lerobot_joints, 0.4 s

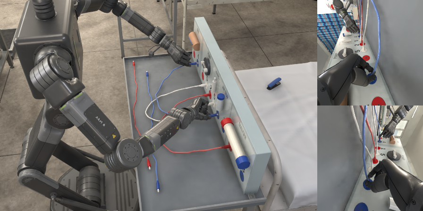R joints 37 32 -64 84 41 -14 -58, 563 -71 53, 83 3 -56, 0 100 6, 0, tips 16 36 124, 18 53 126, 6 44 72, -9 40 63, -21 39 57. L joints 57 56 -94 72 12 23 -9, 564 309 52, 82 -3 -56, 0 100 -5, 0, tips 17 -36 125, 24 -50 126, 6 -44 70, -10 -40 62, -21 -39 57. Torso joints 378. Base. Camera 221 -1033 1064, 9 72 -69, 99 -14 -1
{"right_j1.pos": 37.5, "right_j2.pos": 32.1, "right_j3.pos": -63.6, "right_j4.pos": 83.8, "right_j5.pos": 41.0, "right_j6.pos": -14.0, "right_j7.pos": -57.6, "right_grip.pos": 0, "right_thumb_x.pos": 16.5, "right_thumb_y.pos": 35.6, "right_thumb_z.pos": 124.3, "right_index_x.pos": 17.7, "right_index_y.pos": 53.1, "right_index_z.pos": 125.7, "right_middle_x.pos": 6.0, "right_middle_y.pos": 43.6, "right_middle_z.pos": 71.8, "right_ring_x.pos": -9.5, "right_ring_y.pos": 40.2, "right_ring_z.pos": 63.3, "right_little_x.pos": -20.9, "right_little_y.pos": 39.0, "right_little_z.pos": 57.4, "left_j1.pos": 56.9, "left_j2.pos": 56.0, "left_j3.pos": -94.3, "left_j4.pos": 72.2, "left_j5.pos": 12.1, "left_j6.pos": 23.1, "left_j7.pos": -9.0, "left_grip.pos": 0, "left_thumb_x.pos": 17.4, "left_thumb_y.pos": -36.2, "left_thumb_z.pos": 124.7, "left_index_x.pos": 24.0, "left_index_y.pos": -50.4, "left_index_z.pos": 125.8, "left_middle_x.pos": 6.1, "left_middle_y.pos": -43.6, "left_middle_z.pos": 69.9, "left_ring_x.pos": -10.0, "left_ring_y.pos": -39.9, "left_ring_z.pos": 62.5, "left_little_x.pos": -20.9, "left_little_y.pos": -39.3, "left_little_z.pos": 56.5, "t1.pos": 378.1, "forward.pos": 0.0, "left.pos": 0.0, "turn_left.pos": 0.0}

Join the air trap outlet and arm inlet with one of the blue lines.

{"right_j1.pos": 40.3, "right_j2.pos": 31.9, "right_j3.pos": -66.1, "right_j4.pos": 81.5, "right_j5.pos": 43.6, "right_j6.pos": -12.7, "right_j7.pos": -58.2, "right_grip.pos": 0, "right_thumb_x.pos": 16.3, "right_thumb_y.pos": 49.0, "right_thumb_z.pos": 119.3, "right_index_x.pos": 19.2, "right_index_y.pos": 38.5, "right_index_z.pos": 119.8, "right_middle_x.pos": 6.0, "right_middle_y.pos": 43.6, "right_middle_z.pos": 67.1, "right_ring_x.pos": -9.4, "right_ring_y.pos": 40.1, "right_ring_z.pos": 58.9, "right_little_x.pos": -19.9, "right_little_y.pos": 39.0, "right_little_z.pos": 54.4, "left_j1.pos": 58.4, "left_j2.pos": 54.5, "left_j3.pos": -95.3, "left_j4.pos": 69.9, "left_j5.pos": 11.4, "left_j6.pos": 23.9, "left_j7.pos": -7.4, "left_grip.pos": 0, "left_thumb_x.pos": 16.6, "left_thumb_y.pos": -53.9, "left_thumb_z.pos": 118.7, "left_index_x.pos": 19.2, "left_index_y.pos": -34.7, "left_index_z.pos": 119.2, "left_middle_x.pos": 6.1, "left_middle_y.pos": -43.6, "left_middle_z.pos": 65.8, "left_ring_x.pos": -10.0, "left_ring_y.pos": -39.9, "left_ring_z.pos": 59.5, "left_little_x.pos": -20.7, "left_little_y.pos": -39.3, "left_little_z.pos": 53.7, "t1.pos": 378.2, "forward.pos": -0.3, "left.pos": 0.0, "turn_left.pos": 0.0}
